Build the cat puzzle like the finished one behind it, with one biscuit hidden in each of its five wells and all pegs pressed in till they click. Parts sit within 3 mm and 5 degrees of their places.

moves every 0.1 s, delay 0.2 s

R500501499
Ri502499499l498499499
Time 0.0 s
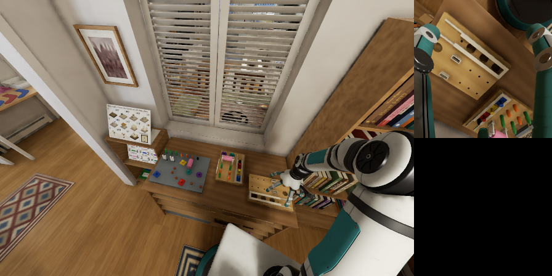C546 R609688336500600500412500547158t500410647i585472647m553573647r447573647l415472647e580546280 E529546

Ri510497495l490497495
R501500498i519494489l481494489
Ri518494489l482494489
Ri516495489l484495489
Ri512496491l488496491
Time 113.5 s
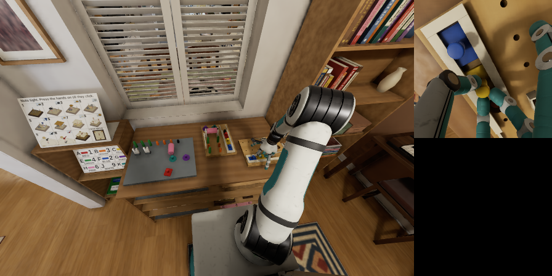C548 R593687385498600507596500530019t500482646i589471645m510514647r490514646l410471645e566550319 E492548

Ri512496491r500500501
Rt500501500i509497494l491497492
Ri507498495r500499500l494498495
Ri505498496
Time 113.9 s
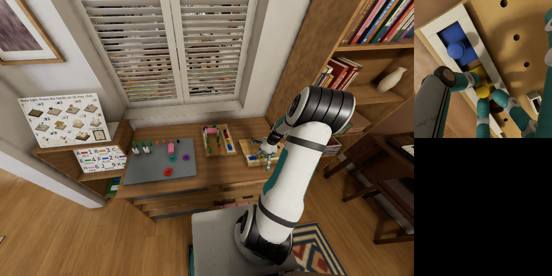C548 R593687385498600507596500530027t500478647i604466635m513517647r488518647l393465634e566550319 E492548

Ri504499497l498499498
Ri503499497
hold
R500501499
Ri504499497
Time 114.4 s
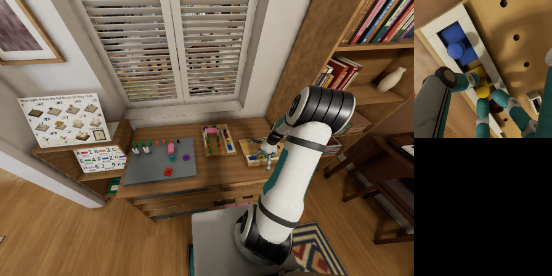C548 R593687385498600507596500530026t500479647i612464630m513517647r488517647l388464630e566550319 E492548

Ri504499496
hold
hold
R500493499
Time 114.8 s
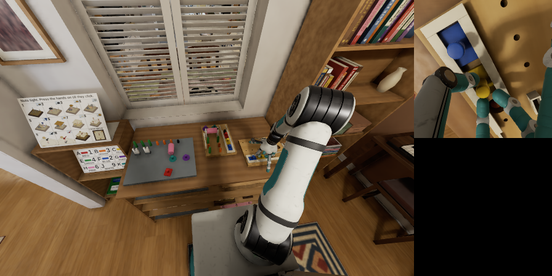C548 R593687385498600507596500530026t500479647i612464630m513517647r488517647l388463629e566550319 E492548

R499483499
R494471498500498499500
R486464496500496499500
R471466494500494500500
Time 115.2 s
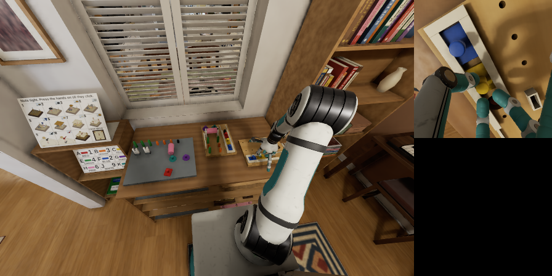C548 R592683384498600507596500530026t500479647i613463629m513517647r488517647l388463629e565548316 E492548

R458473492499491500500r500501500
R451480492499489499500
R448487491499489499500
R447492490499489500500
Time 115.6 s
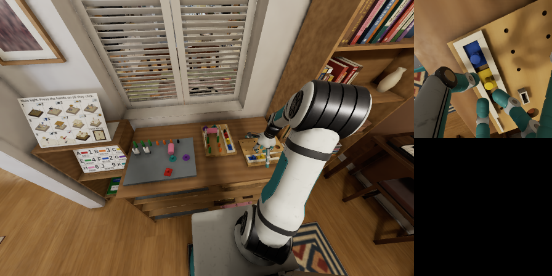C548 R581669382498600506592499538026t500479647i613463629m513517647r488517647l388463629e557540307 E492548

R447495490500488500500
R447498490500488500500
R446500490499488500500
R446500490499488500500
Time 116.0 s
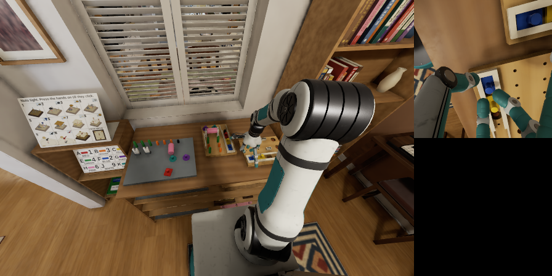C548 R558665378499600505584498554027t500479647i613463629m513517647r488517647l388463629e548536299 E492548

R447500490499488500500
R447501491500489500500
R447501491500489501500
R447501490499488501500
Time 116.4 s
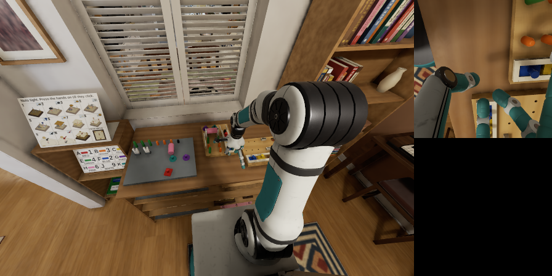C548 R535664374500600504573497568027t500479647i613463629m513517647r488518647l388463629e542535296 E492548

R447501490499488500500
R447501490499488500500
R447501491499488501500
R447500491499488501500
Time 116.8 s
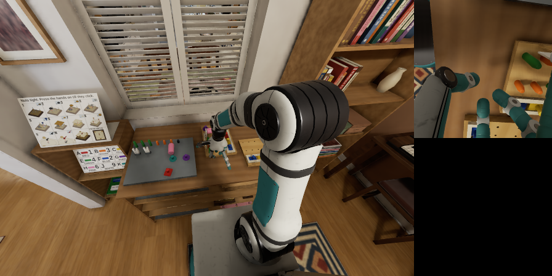C548 R512664370500600503561497580027t500479647i613463629m513517647r488518647l388463629e536535295 E492548

R447500491500489501500
R448501490500489500500
R448501490499488500500
R447501491499488501500
